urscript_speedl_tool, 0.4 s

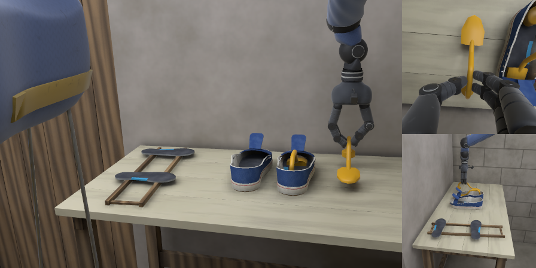R 423 407 1229, 0 100 0, -96 0 29, 7, tips 0 -14 176, 15 16 178, -15 15 178. Base. Camera 517, -2 28 96, 100 6 0

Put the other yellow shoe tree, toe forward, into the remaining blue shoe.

speedl(in_tool([0.032, 0.116, -0.216, -0.01, -0.09, -0.89]), a=5)
rq_move(255)
set_thumb([0.000, 0.000, 0.000])
set_index([0.000, 0.000, 0.000])
set_middle([0.000, 0.000, 0.000])
set_base([0.000, 0.000, 0.000])
